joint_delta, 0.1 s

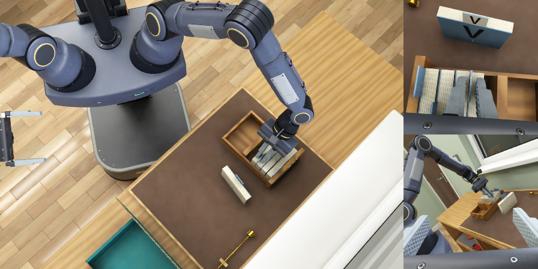R joints 47 16 11 117 52 90 62, 350 -205 355, 15 99 -7, 90 -16 -40, 110. L joints 21 41 -27 89 43 54 51, 478 393 111, 27 -46 -85, -86 -51 0, 12. Torso joints 539. Base. Camera 793 122 1369, -32 8 -94, 24 97 0

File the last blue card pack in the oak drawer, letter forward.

L500493497499495507503500 B500500500
